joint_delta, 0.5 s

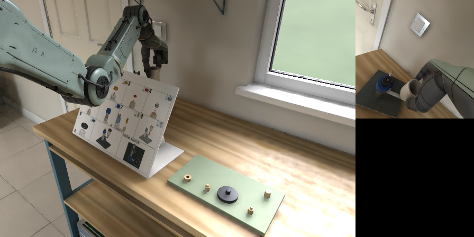R joints -29 44 73 -7 -79 11, 751 357 215, 3 1 -100, 96 28 3, 33, tips 19 20 149, 19 90 150, 8 54 84, -13 50 75. Torso joints 692. Camera 85 -442 565, 62 61 -49, 71 -71 2

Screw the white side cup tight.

R500501499499499500487t474509499i525491500m500500499r500500500
